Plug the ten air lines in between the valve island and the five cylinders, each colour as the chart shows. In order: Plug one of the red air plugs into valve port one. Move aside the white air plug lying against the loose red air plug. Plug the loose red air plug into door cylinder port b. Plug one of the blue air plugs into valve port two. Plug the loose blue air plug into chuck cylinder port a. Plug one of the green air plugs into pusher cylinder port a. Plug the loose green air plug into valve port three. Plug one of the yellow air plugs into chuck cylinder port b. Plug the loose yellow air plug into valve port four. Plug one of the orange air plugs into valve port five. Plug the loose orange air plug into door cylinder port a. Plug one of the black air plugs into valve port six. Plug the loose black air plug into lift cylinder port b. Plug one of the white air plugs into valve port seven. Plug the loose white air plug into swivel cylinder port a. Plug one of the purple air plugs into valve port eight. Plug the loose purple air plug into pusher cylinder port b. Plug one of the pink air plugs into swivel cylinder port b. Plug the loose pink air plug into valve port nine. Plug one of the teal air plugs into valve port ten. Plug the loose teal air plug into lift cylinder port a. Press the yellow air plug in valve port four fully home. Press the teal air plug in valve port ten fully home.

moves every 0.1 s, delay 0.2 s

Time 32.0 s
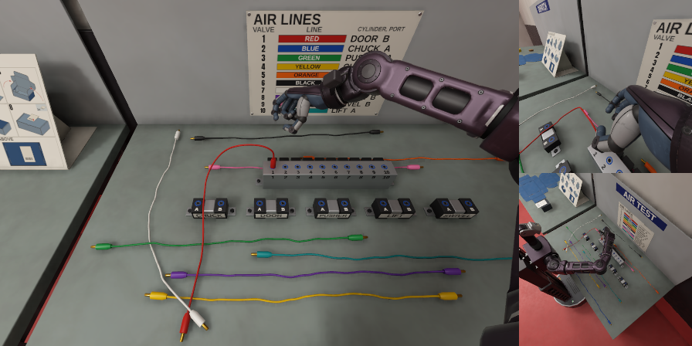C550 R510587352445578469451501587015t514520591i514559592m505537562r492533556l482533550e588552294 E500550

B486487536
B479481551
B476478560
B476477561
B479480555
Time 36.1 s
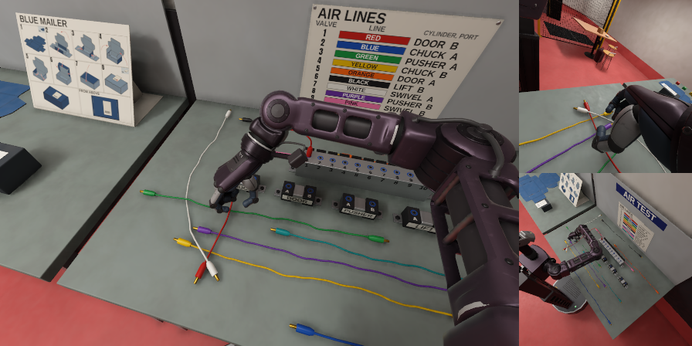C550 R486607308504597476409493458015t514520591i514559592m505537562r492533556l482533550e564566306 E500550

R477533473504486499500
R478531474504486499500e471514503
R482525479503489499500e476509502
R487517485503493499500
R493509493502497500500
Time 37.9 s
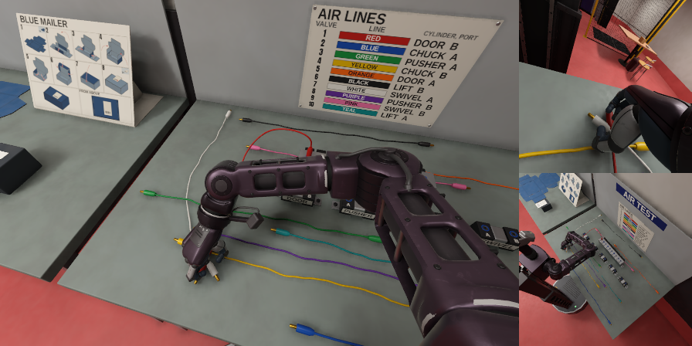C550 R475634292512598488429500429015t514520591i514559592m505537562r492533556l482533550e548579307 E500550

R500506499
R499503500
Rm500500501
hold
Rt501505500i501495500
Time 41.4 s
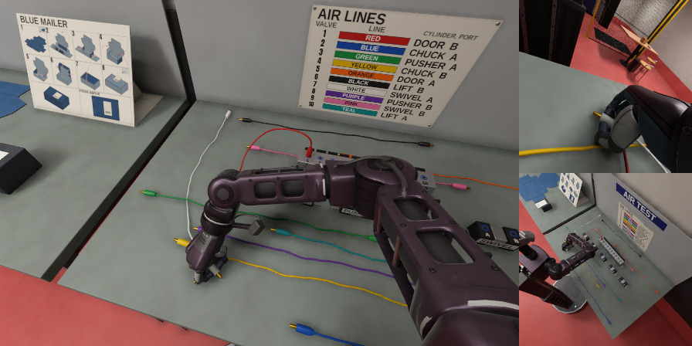C550 R475637291512599488429500429003t514527590i516547591m506538552r492535547l482535542e548581306 E500550

R500494499
R494485499500502499500
R484473499500507500500t502509496i502492496e494484506
R475469499500513500500t502505498i501495498e490481507
R470474498500517500500e488483506
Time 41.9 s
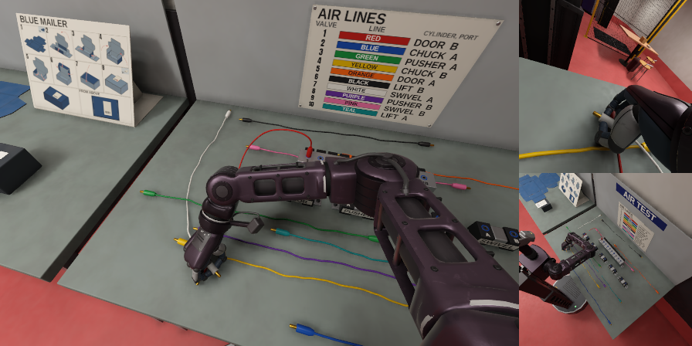C550 R473632291512598487427500432004t514527590i516547591m506538552r491536547l482535542e547578307 E500550

R469483498500519500500
R470492498500520500500
R473498499500520501500t501507497i501493496
R473502499500520501500t500509496i501491495
R474503499500520500500t501510495i502490494
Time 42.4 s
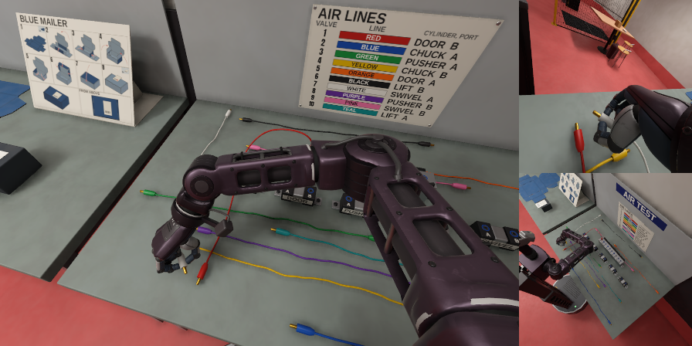C550 R459624291508598484409501458004t516526590i516548592m506538552r491536547l482535542e541572309 E500550

R474503498500520500500t501511495i502489494
R474503498500520500500t501513494i502488493
R474503498501519500500t502513494i500487492e483494500
R474503498501519501500t503514494i500486492e481500498
R474504498501520501500e482512495
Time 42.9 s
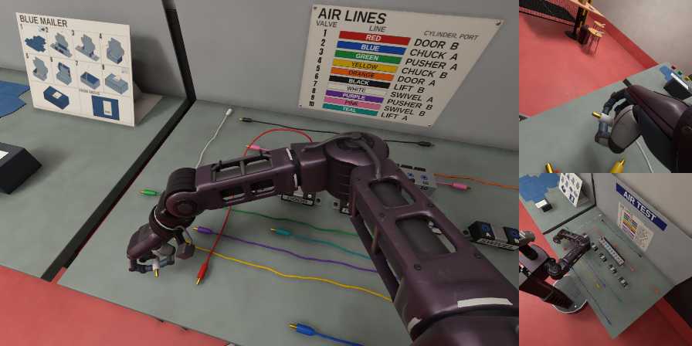C550 R446625290503598482400501491003t514527589i516547591m506538552r491536547l482535542e533571309 E500550

R474507498500520501500e482528490
R473512498500519500500e481537485
R476518498500516500500e482540482
R482523498500512500500e487538481
R490521499501507500500e493531484
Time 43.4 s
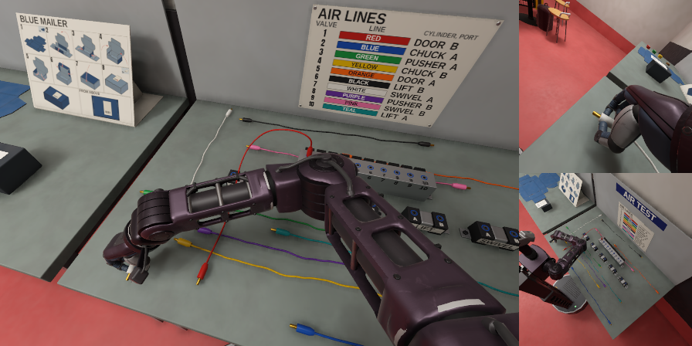C550 R433630290497598482402501522003t515527590i516547592m506538552r491536547l482535542e524583304 E500550

R496515500e498521488
R499508500t501507497i501492496e500512493
Rt500499500i500499500
Rt500498500i500502500
Rt500496500i500504500
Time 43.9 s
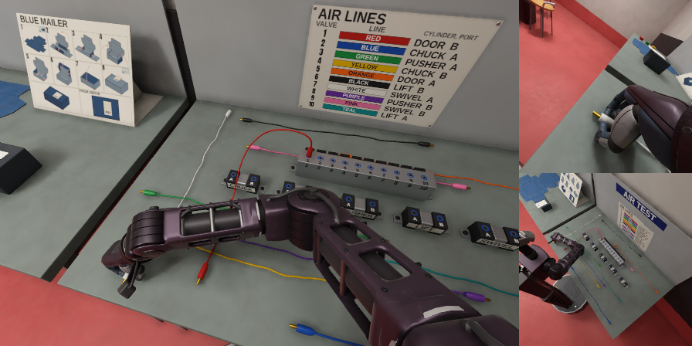C550 R430637290495598483404500528004t515526590i515547593m506538552r491536547l482535542e522593299 E500550

Rt499491500i499512499m500499502r500500501l500500501
Rt499491500i499513499m500499505r501497503l500499502
Rt500498500i499511498r500498505l501498505
Rt500502500i499502499m500500505r500499503l500499503
Ri500498500m499500505r500500502
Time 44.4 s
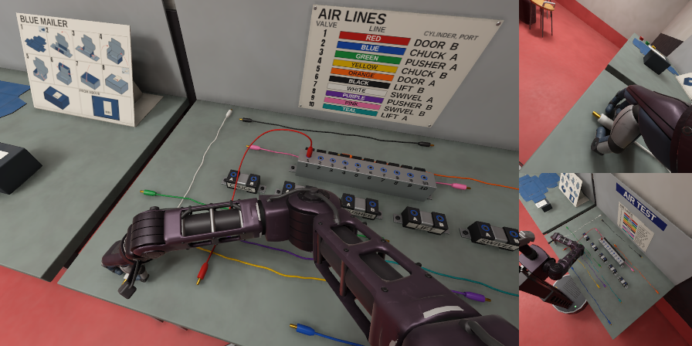C550 R430637290496599483404500528020t514517590i514561591m506537557r492533550l482534545e522593299 E500550

Ri500497501r500500502l500500501
Rm500500503
Rr500500502l501500501
Rr500500502l500500501
R500499500l500500501
R500494500l500500501
R501487502r500500501l500500501
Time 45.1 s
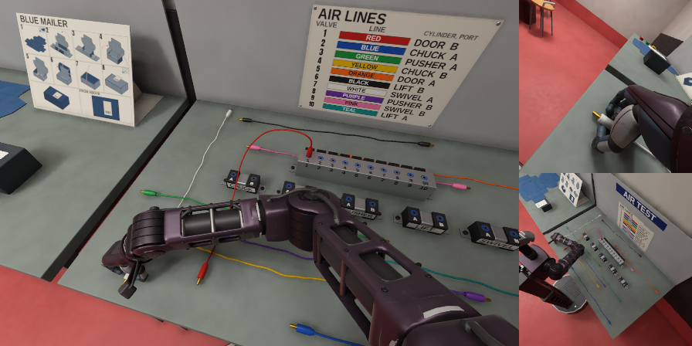C550 R430637290496599483404500528016t514520590i514559592m505537562r492533554l482533548e522593299 E500550

R502479503l500500501
R505474505499500500500
R516473505496499501500l501500501
R528476506493499502500
R541483507491498502500
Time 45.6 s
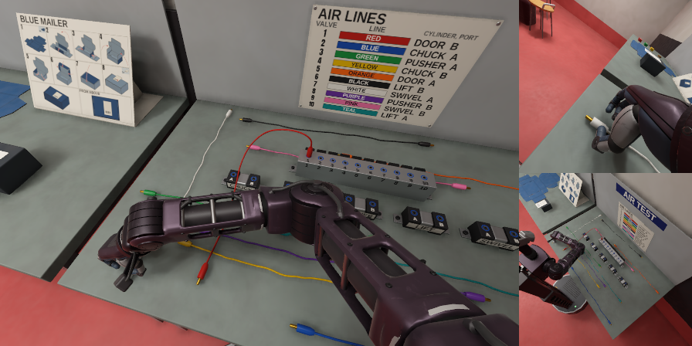C550 R432628291495598483404500528016t514520590i514559592m505537562r492533555l482533549e525588302 E500550

R548489507490498502500
R550495507489497503500
R548501506489497503500
R545508506491498502500
R541513507492498501500
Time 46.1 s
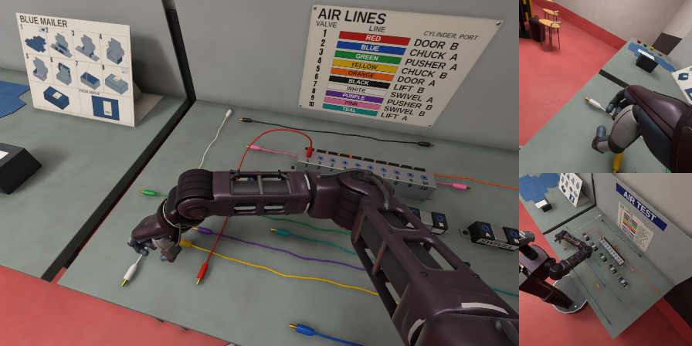C550 R453622294492594467403500524016t514520590i514559592m505537562r492533555l482533550e548588303 E500550

R531513505494499501500
R520510504496499501500
R509505501
hold
hold
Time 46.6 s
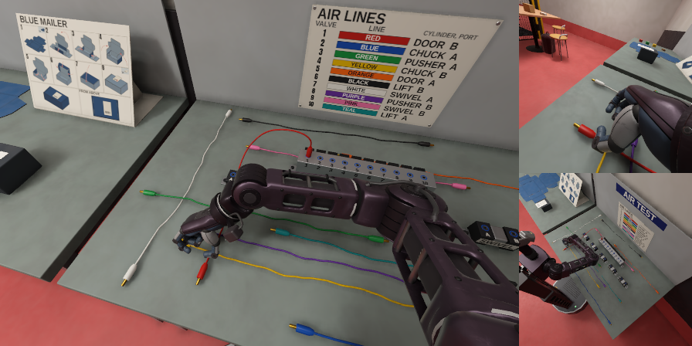C550 R469626297490590458402499522016t514520590i514559592m505537562r492533555l482533550e561591299 E500550

hold
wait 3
R499506496500499499500
R499512493500498499500
R498518489500497500500e498507497
R498520489500496500500
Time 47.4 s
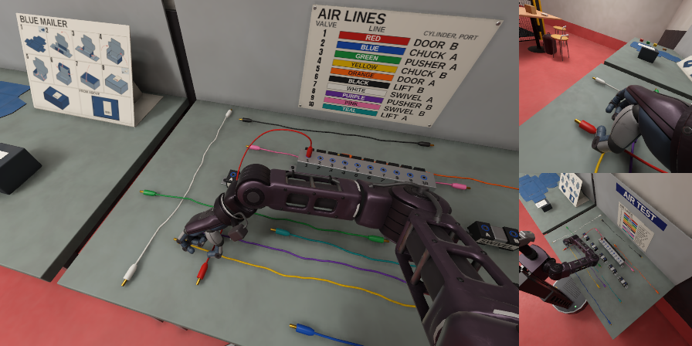C550 R469628296491590457402500521016t514520590i514559592m505537562r492533555l482533550e561592298 E500550

R499518491500497500500
R499514494
R499509496
R499506497
hold
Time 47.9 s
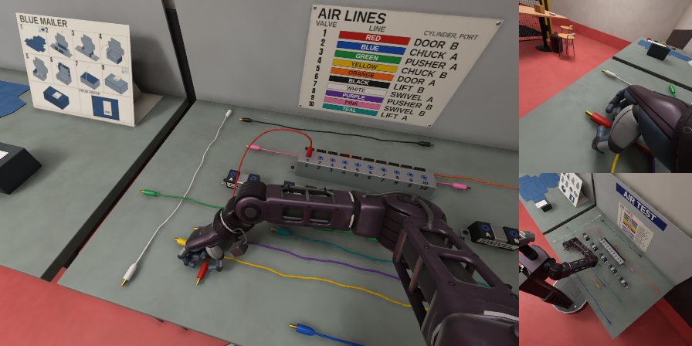C550 R469635292493590457401500517016t514520590i514559592m505537562r492533555l482533550e560594297 E500550

hold
Rt500505500i500495500
hold
hold
Ri500496501
Ri501496501
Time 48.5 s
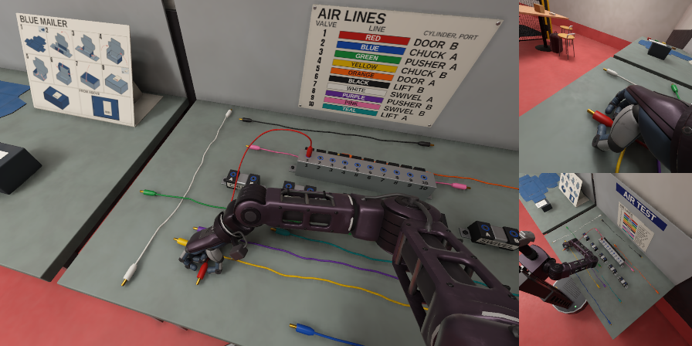C550 R469637292493590457401500517010t515523590i515555591m505537562r492533555l482533550e560595297 E500550

Rt500502500i501495500
Rt500503500i500495500
Rt500504501i500495500
Rt500503499i500496498m500500499r500500499
Rt501509496i502492495m500500497r500500498l500500498
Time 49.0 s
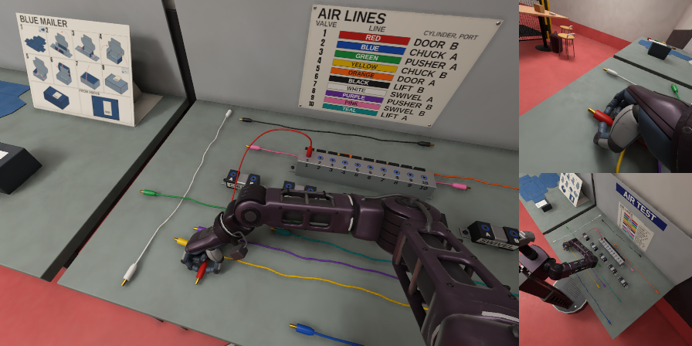C550 R469637292493590457401500517005t515526590i515549592m506537562r492533555l482533550e560595297 E500550

Rt501513493i503488491r500500497
Ri502488493m500500497
Rt501509497i502491496m500500497r500500498l501500498
Rt500505499i500494498r500500498
Rt501505499i499494497m500500497r500500498l501500498
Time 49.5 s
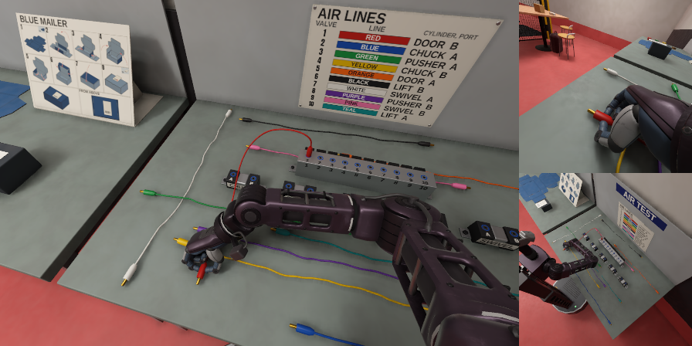C550 R469637292493590457401500517003t515528589i517548591m506537559r492533553l482533548e560595297 E500550

Rt501506498i500492496r500500498l500500498
Rt502509496i502491495m500500498r500500498
Rt502510495i502490494m500500498r500500498l500500498
Rt501511495i501488493m500500498r500501498
Rt501508497i500491495l500501499
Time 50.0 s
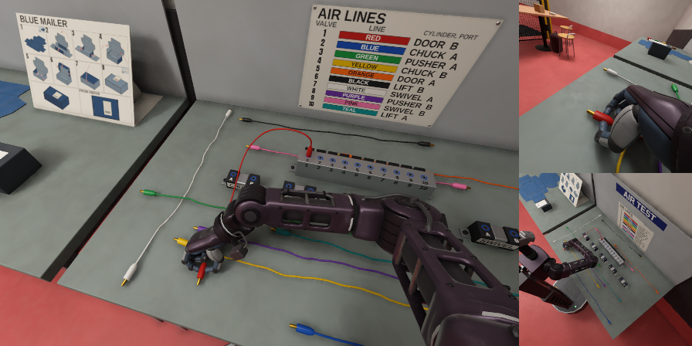C550 R469637292493590457401500517003t515527590i517548592m506537555r492533550l482533545e560595297 E500550

Rt501505499i498494497m500501498l500501499
Rm500501499r500501499
Ri499493496l500501499
Rt501507498
Rt501509496i501491495r499501499
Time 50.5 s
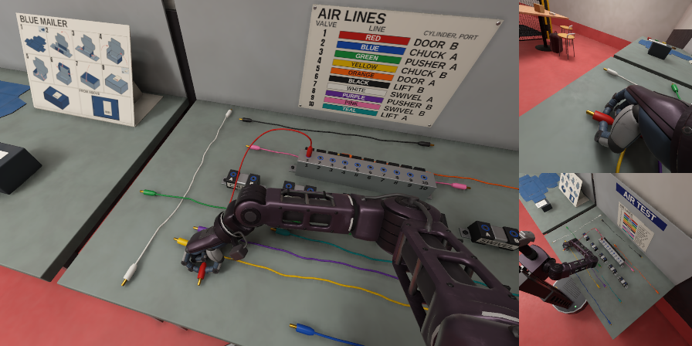C550 R469637292493590457401500517004t515527590i516548592m506538552r492534548l482534543e560595297 E500550

Rt501510495i502490494
Rt502512494i503489493r499501500
Rt502513494i503488493r500501500
Ri503487493
R499496500t502513494
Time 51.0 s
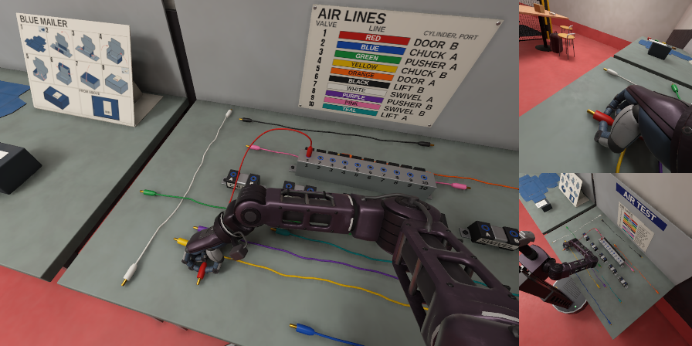C550 R469637292493590457401500517003t515527589i515548591m506538553r491536547l482535543e560595297 E500550

R501488501501500500500
R506472504506500499500t501511495i502489493
R511459508512499498500t501507498i502493496
R515451512516499498500t501506498i501494496
R518448513518499498500t502508497i500492495
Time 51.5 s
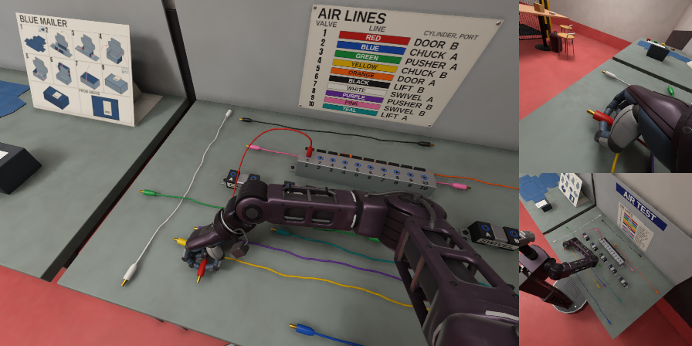C550 R470632293493591459401500517003t515527590i516548592m506538553r492536547l482535543e562593298 E500550

R518447513519499498500t502509496i500490494
R518447514519499497500t502511495i501489494
R519449514519499497500t502512494i501488493
R520452515519499497500t502514493i503487492
R523460517519499497500e519464497
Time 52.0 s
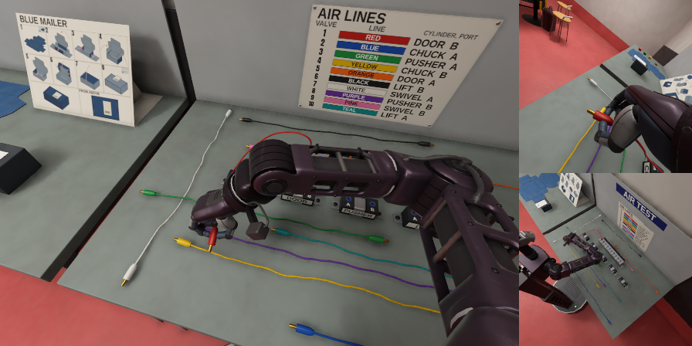C550 R480605301497600492401499515003t515527590i515548592m506538553r492536547l482535543e570571303 E500550

R526468520519499497500
R529478522520499497500t501511495i502489493
R532486525520499497500t501507497i501493496
R534493528520500497500t501505498i500494497
R535498528520500497500
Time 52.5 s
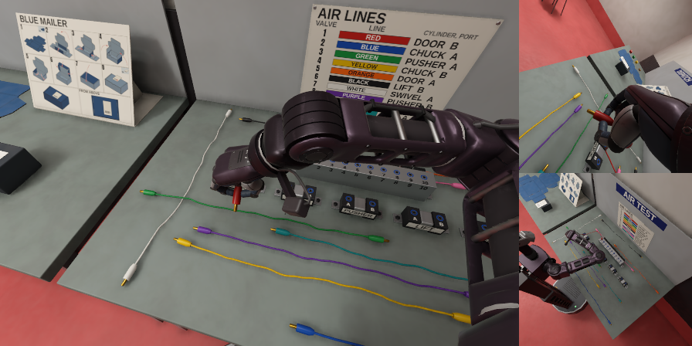C550 R493588312502597526401498513003t515527590i517548592m506538553r492536547l482535543e582559298 E500550

R536501529520499497500i501494497
R536502528520499497500
R536503529520500497500
R534506527521500497500
R530513524520499497500
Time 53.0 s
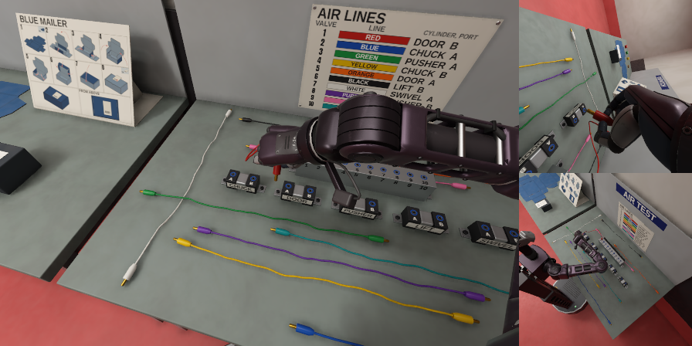C550 R509587326505585553401498512004t515527590i515548592m506538553r492536547l482535543e594560288 E500550

R526521520520499497500t501507497i501493496
R520530516520500497500t501506498i501494497
R514538511520500497500t501508497i502493496
R509543506518499498500t501509497i502491495
R506545504516499498500t501510496i502490494
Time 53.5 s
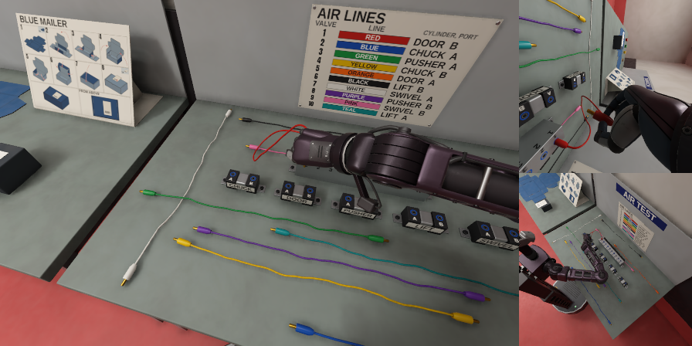C550 R525596339508559581401499511004t515527590i515548592m506538553r492536547l482535543e604571273 E500550

R506543502515499498500t501511495i501489493
R506538501513500498500t501507497i500492495
R508524500508500498500t502508497i499491495
R508511499504500499500t503507498i499493496
Rt502506498i500494497
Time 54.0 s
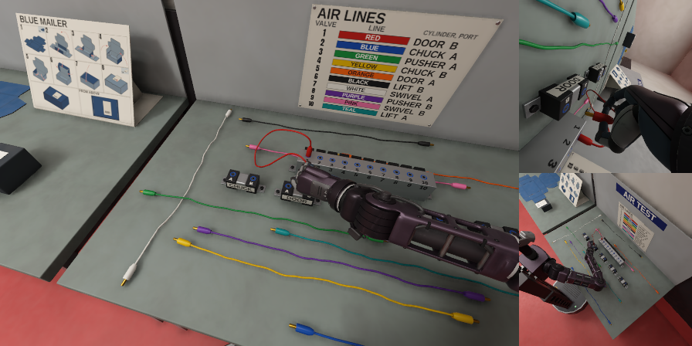C550 R529616341509537593400500509003t514527590i517548592m506538553r492536547l482535543e603587264 E500550

hold
hold
hold
hold
hold
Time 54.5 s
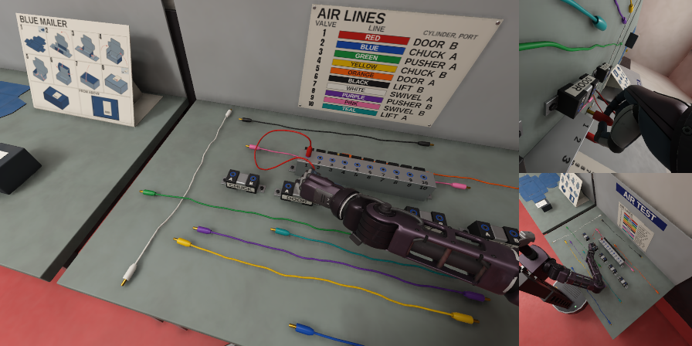C550 R531617341509535593400500509004t515527590i515548592m506538553r492536547l482535543e604587262 E500550

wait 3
R499500500
hold
hold
R499500500499500500500
R500501500497500499500
R500503500494500498500
R500505500495500498500
R500506500497500499500
R499506500
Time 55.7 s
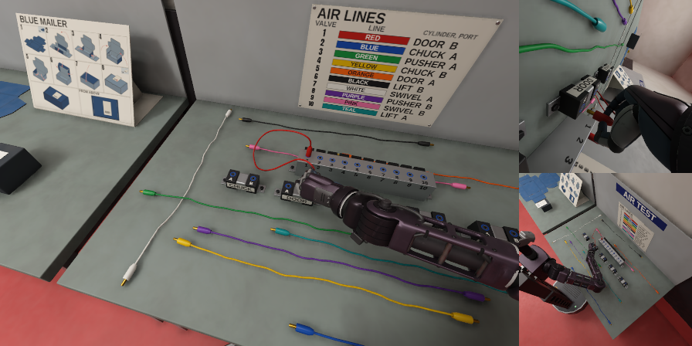C550 R531618341509540591400502509004t515527590i515548592m506538553r492536547l482535543e604585264 E500550

R499506500
R499506500
R499505499
R499503499t501507497
Rt502508496i502492495
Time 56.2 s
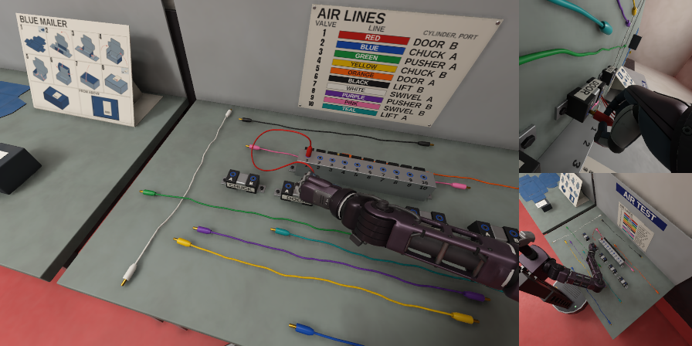C550 R531621341509541591400503509004t515527590i515548592m506538553r492536547l482535543e603586264 E500550

Rt502510496i502491494
Rt502511495i502489493
Rt502512495i502488493
R501502500500500502500t503518490i503483488
R503503500500500507500t503521488i502480485
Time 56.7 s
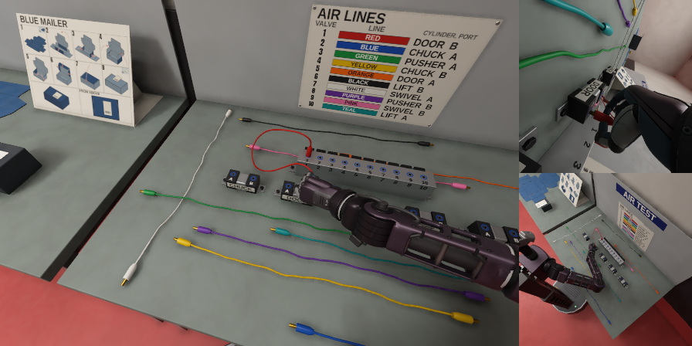C550 R531621341509541591400502509003t514527589i518548591m506538553r492536547l482535543e603586264 E500550

R503504500500500510500t504521488
R502506500501500511500
R501510500501500509500
R500512500500500506500
R500513500500500504500
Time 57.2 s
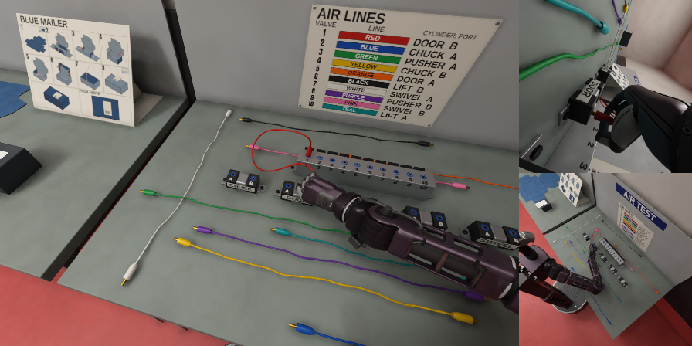C550 R532623342503540591401488509002t513529589i516548591m506538553r492536547l482535543e603591259 E500550

R500513501
R500511501
R501509500499501500500
hold
hold
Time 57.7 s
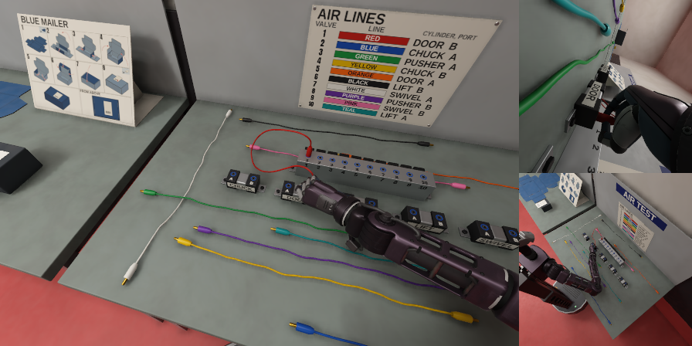C550 R532625342501540592402484509001t510529589i516548591m506538553r492536547l482535543e602595257 E500550

R500505501499500498500
R500502501499500495500e503489509
R500499501499500493500
R500497501499500493500t507520487
R501497500500500495500
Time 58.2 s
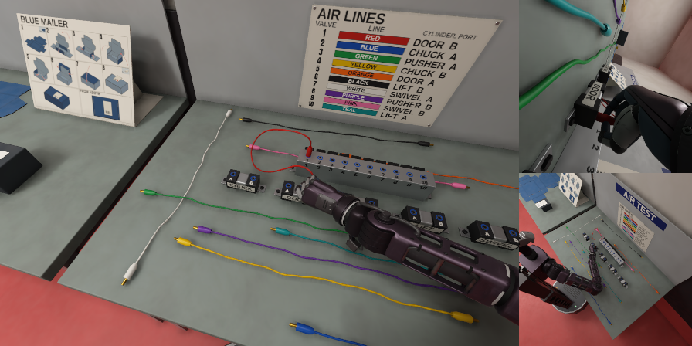C550 R532624341504541591401489509002t512529589i516548591m506538553r492536547l482535543e603591259 E500550

R501498500
hold
hold
Rt502511495i502488494
Rt499500500i500499500
Rt500498500i500502500
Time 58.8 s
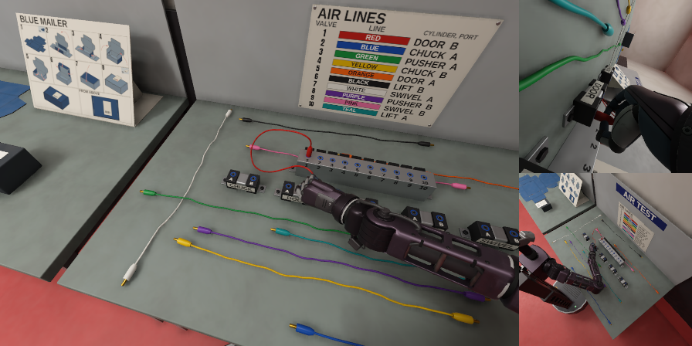C550 R532624341505541591401493509002t513529589i516548591m506538553r492536547l482535543e603589260 E500550

Rt500496500i500503499
Rt500491501i499509499m500499502r500500501l500500501
Ri499509499m500500505r500497503l500498504
Rt501496500i499507500m500500505r500498505l500499503
Rt501500500i499502500m500500505r500499503l501499505
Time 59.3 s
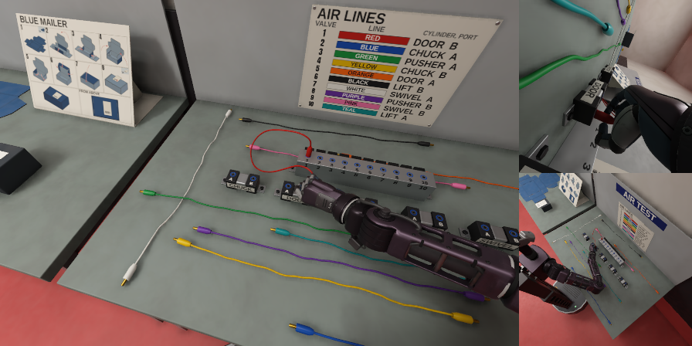C550 R532624341505541591401493509013t513521590i515556591m506537554r492536548l482535543e603589260 E500550

R498498497m500500504r500500502
R498494491i500499500m500499504r500500502l501499503
R498486485
R498475480r500500502l500500501
R498463483r500500502l500500501
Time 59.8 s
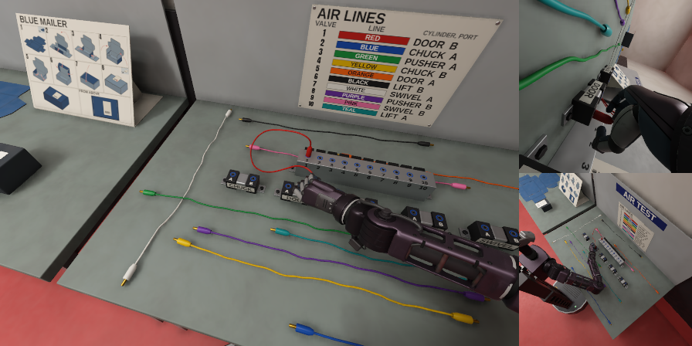C550 R532622339505541591401493509016t514520591i514559591m506537561r492534553l482533549e605587259 E500550

R498452491
R499445498
R499442500r500500501
R499449500
R498462500500500500500
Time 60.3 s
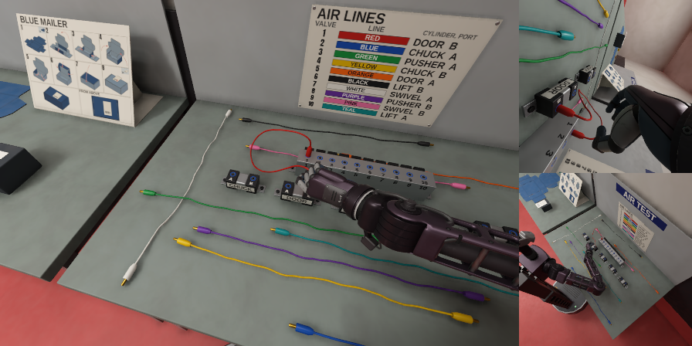C550 R531601334505541591401493509015t514520591i514559591m506536562r492534555l482533550e610574260 E500550

R499477500
R499490500
R499497500
hold
hold
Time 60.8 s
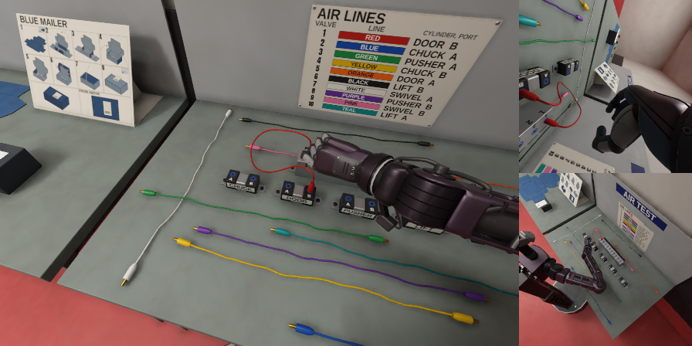C550 R531587334505541591401493509015t514520591i514559591m506536562r492534555l482533550e610568261 E500550

B500501497
B499503490
B497505479
B495508467
B494511456
B493514446
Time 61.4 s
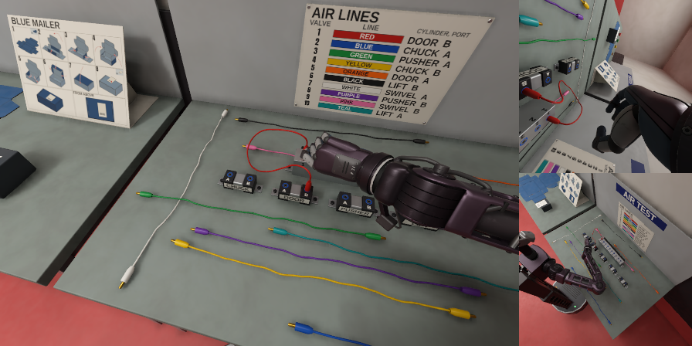C550 R531587334505541591401493509015t514520591i514559591m506536562r492534555l482533550e610568259 E500550

B492516438
B491518430
B490519426
B490520422
B490521419
